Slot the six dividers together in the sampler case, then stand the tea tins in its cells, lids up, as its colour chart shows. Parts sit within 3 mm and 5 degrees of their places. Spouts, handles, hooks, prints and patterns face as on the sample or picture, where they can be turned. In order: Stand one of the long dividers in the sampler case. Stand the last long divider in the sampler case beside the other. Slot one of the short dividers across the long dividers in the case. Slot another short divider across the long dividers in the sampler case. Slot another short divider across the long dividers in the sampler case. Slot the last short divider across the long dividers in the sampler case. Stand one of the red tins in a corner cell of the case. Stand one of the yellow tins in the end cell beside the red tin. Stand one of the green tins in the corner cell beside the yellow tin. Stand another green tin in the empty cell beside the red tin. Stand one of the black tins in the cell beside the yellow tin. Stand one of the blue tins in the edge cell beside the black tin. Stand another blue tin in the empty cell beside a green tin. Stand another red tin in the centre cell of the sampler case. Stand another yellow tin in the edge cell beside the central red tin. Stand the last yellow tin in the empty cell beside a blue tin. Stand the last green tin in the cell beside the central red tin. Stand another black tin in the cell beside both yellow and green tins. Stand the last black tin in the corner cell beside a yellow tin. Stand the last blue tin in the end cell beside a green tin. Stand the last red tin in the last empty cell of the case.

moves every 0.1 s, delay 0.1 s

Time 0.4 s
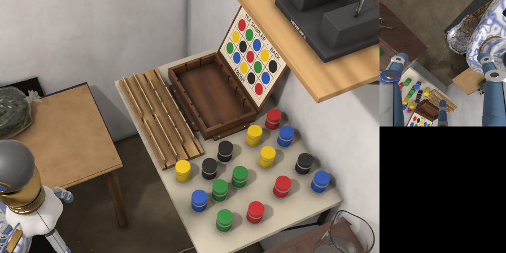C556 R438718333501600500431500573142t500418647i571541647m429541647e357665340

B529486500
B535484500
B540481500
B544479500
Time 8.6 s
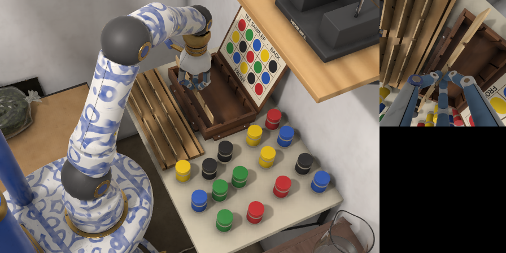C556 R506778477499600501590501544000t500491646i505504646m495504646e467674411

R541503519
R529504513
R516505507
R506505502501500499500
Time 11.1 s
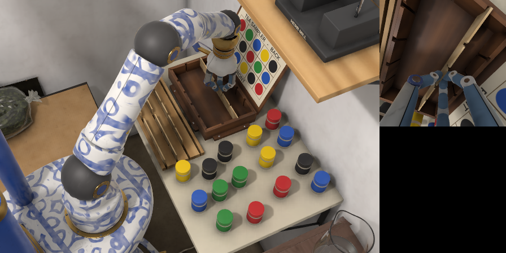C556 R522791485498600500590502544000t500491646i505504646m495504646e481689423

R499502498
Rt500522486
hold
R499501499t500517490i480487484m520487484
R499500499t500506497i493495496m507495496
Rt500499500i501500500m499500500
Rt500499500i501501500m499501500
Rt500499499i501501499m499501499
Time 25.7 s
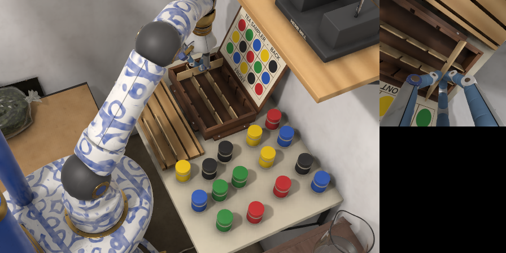C556 R507784499500600500456500590000t500491646i505504645m495504645e482690424

R499517498
R499519499
R499516499
R499510499
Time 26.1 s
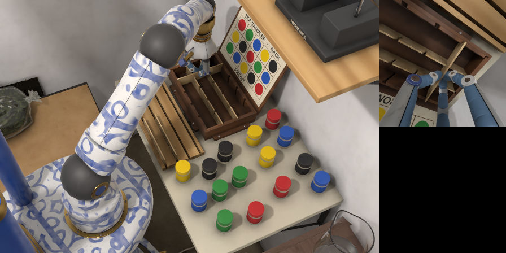C556 R508791499500600500457500590000t500491646i505504645m495504645e484692425

R498504499500500500500
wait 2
Rt500511494i486492491m514492491
R498500499t500501500i499500500m501500500
Rt500499500i501500500m499500500
Rt500499499i501500499m499500499
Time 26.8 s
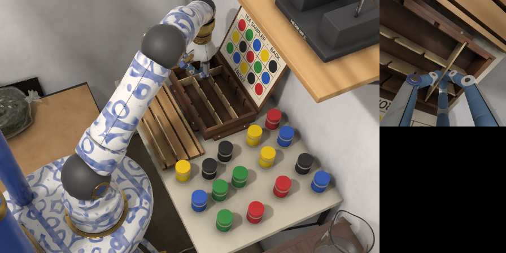C556 R507792499500600500457500590000t500490646i506504646m494504646e484693426

Rt500499499i502500499m499500499
R499499498t500499499
R499492498m499501500
R497483498t500498500i503501501m498501500
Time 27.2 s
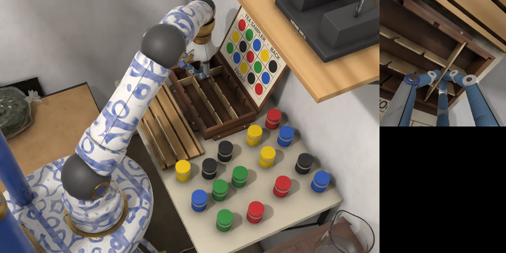C556 R507792499500600500457500590005t500487646i507505645m492505646e484693426

R488478494500497500500t500496501i507503501m494503500
R476479489500493500500t500497501i506503501
R462486483500489500500m495502501
R451494479500486500500
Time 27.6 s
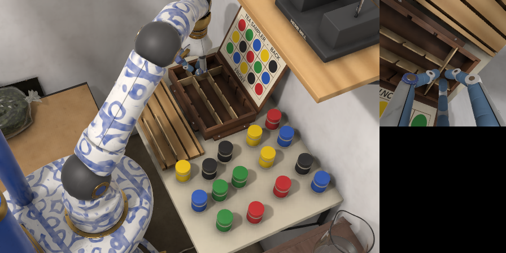C556 R503784496500600500452500588014t500484646i513507646m488508646e481688422

R445499477500484500500
R444500477500483500500t500499500
R444500476500483501500
R445501476500483501500
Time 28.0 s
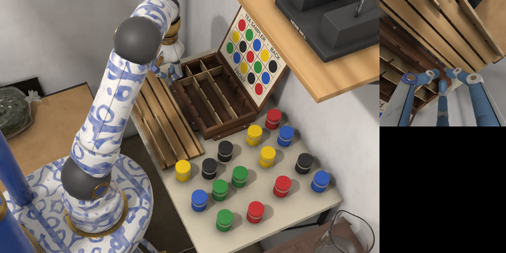C556 R482783487501600501434500575017t500484646i514508646m486508646e471678415

R449502478500485501500
R454505481500487500500
R469508487500491500500
R484510493
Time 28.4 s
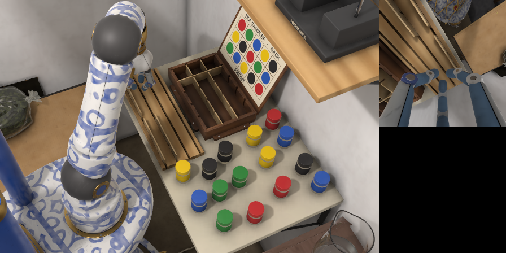C556 R461784478501600501419500559018t500483646i514508646m486508646e463672409

R494507497
hold
R499500499500500501500
hold
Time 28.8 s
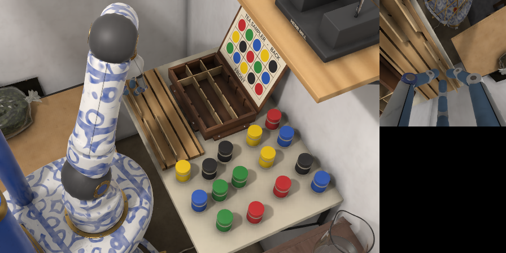C556 R457786476501600501417500556018t500483646i514508646m486508646e462672410

hold
R499507500
R499513500t500502500i499499500m502499500
R499515501t500504500i497498500m504498500
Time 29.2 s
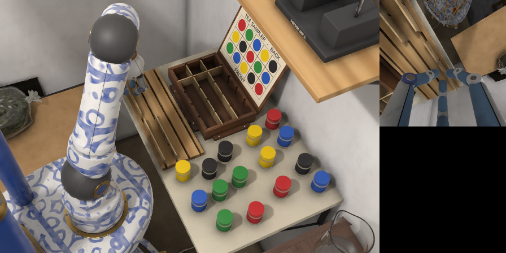C556 R457787476500600501417499556018t500483646i514508646m486508646e462673410

R500513500t500504500
R500508499500500500500t500504500i496498500m504498500
R499503499t500504500i496498500m504497500
Rt500504500i496498500m504497500
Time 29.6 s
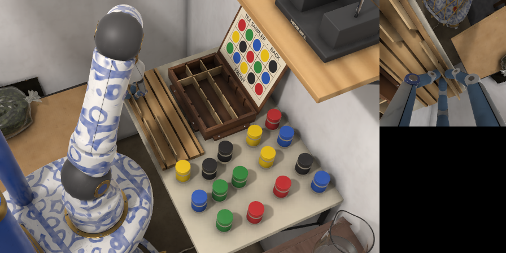C556 R457792477500600501417499556010t500487646i511507646m489506647e464675414

Rt500505500i501500500m505497500
Rt500499500i501500500m505498500
Rt500504498i492495496m507497496
Rt500513492i481489488m516491487
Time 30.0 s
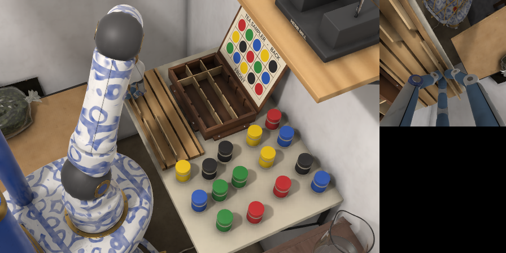C556 R457792477500600501417499556004t500491647i511506647m493504648e464675414

R499499499t500521487i472485479m525486478
R499493499t500521486i472484477m526486477
R500485500i473484478m525486478
R500475500500501500500
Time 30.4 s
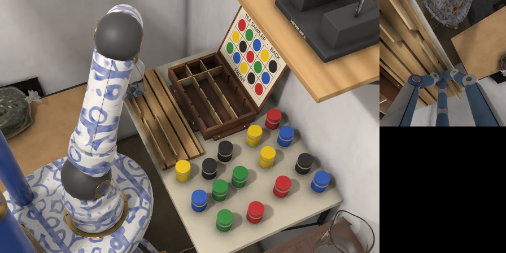C556 R457791477500600501417499556000t500493645i508505646m495502645e464674413

R503470500500504500500
R514475501500512500500
R527485503499520500500
R535493504499527500500
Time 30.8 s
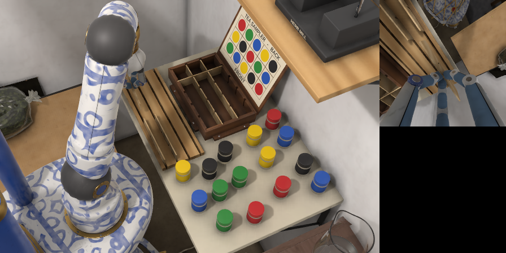C556 R459780477500600501422499562000t500493645i508504646m495502645e461671407

R536498504500531500500
R537500504500532499500
R537501504500532499500
R537501505500532500500
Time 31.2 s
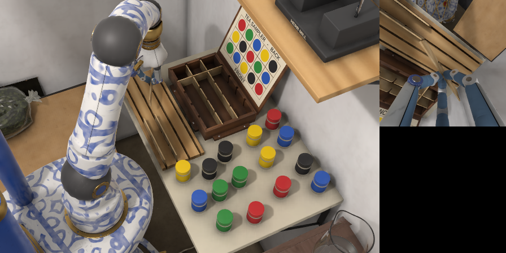C556 R475778480500600500454500589000t500493645i508504646m495502645e464673408

R536500504501532500500
R537500504501532499500
R537500504500532499500
R536500505500531499500
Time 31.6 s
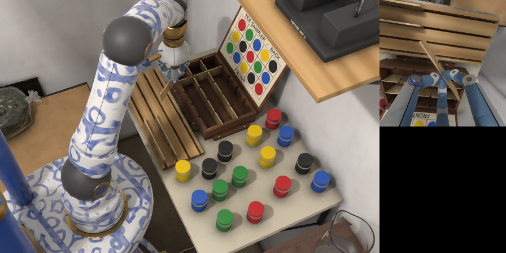C556 R490778482499600501500499600000t500493645i508504646m495502645e469675411

R537501505500531499500
R535502504500529499500
R533503504501525500500
R524505503501516500500
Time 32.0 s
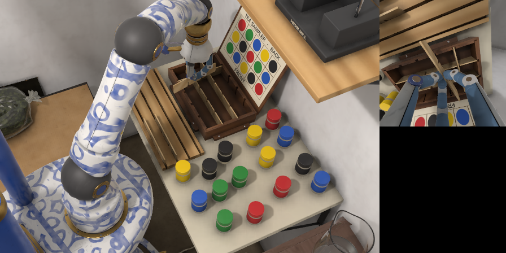C556 R506779485500600500543500590000t500493645i508504646m495502645e474680416

R514507501500507499500
R505506500
R500504499
hold
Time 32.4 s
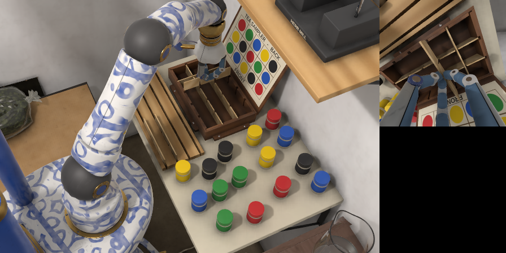C556 R514781486500600500556500583000t500493645i508504646m495502645e477683419

R499501499
hold
hold
R499500498503500501500
R500501498504499502500
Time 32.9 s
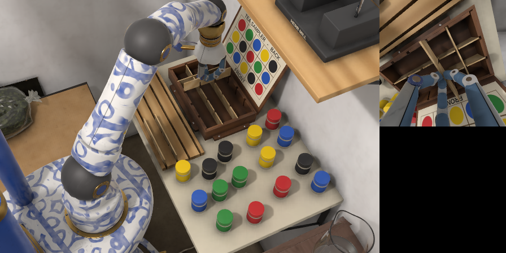C556 R514781486500600500556500583000t500493645i508504646m495502645e477683419

R500502498503499502500
R500504499
R498505499
R498506499
